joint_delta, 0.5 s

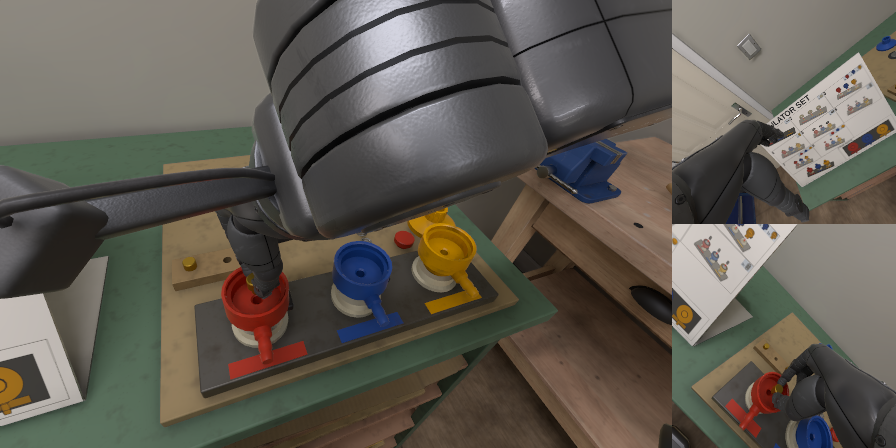R joints 146 34 -91 130 -87 81 -94, 387 -49 113, 1 0 -100, 97 22 1, 3, tips 15 33 124, 16 58 126, 7 45 63, -10 42 56, -22 42 51. L joints 36 123 30 93 122 -99 18, 329 402 332, 0 0 -100, -100 0 0, 96, tips 15 12 123, 21 -106 124, 4 -106 125, -13 -107 122, -28 -104 102. Torso joints 130. Base. Head -22 30. Camera 203 -32 346, 66 -32 -68, -36 -93 9

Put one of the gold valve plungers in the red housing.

R496499497502496498502497t502509497i501491497m500500500r500501500l500500500 B500500500 E501500
